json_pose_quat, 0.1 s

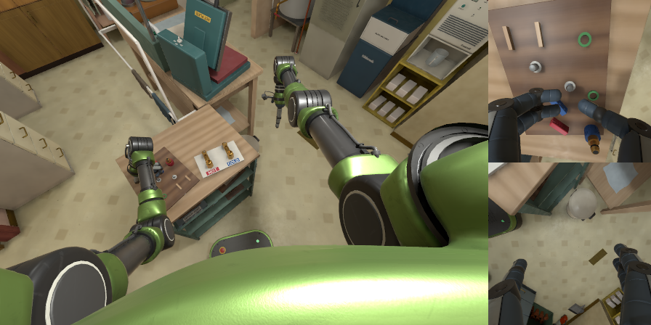R 689 -327 167, 10 -2 -100, 97 -21 10, 126, tips 0 -75 146, 12 74 147, -12 74 147. L 523 332 74, 3 -7 -100, -40 91 -7, 22, tips 0 20 129, 12 -19 131, -12 -19 131. Base. Camera 96 -15 919, 42 -10 -90, -23 -97 0
{"right": {"position": [0.689, -0.327, 0.167], "rotation": [0.037, 0.776, 0.629, 0.032], "gripper": 0.126, "thumb": [0.000, -0.075, 0.146], "index": [0.012, 0.074, 0.147], "middle": [-0.012, 0.074, 0.147]}, "left": {"position": [0.523, 0.332, 0.074], "rotation": [0.006, -0.207, 0.978, -0.035], "gripper": 0.022, "thumb": [0.000, 0.020, 0.129], "index": [0.012, -0.019, 0.131], "middle": [-0.012, -0.019, 0.131]}, "base": [0.000, 0.000, 0.000]}

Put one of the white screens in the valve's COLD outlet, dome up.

{"left": {"position": [0.524, 0.332, 0.043]}}
